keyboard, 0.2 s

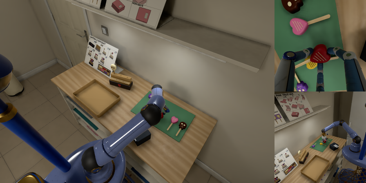R 165 963 652, 17 98 -7, -98 16 -12, 44, tips 0 -30 146, 27 15 146, -25 15 146. Base. Camera 1026, 0 74 68, 100 1 0

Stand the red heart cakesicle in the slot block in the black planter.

> a5 r5 w10 k1 q3 l2 x15
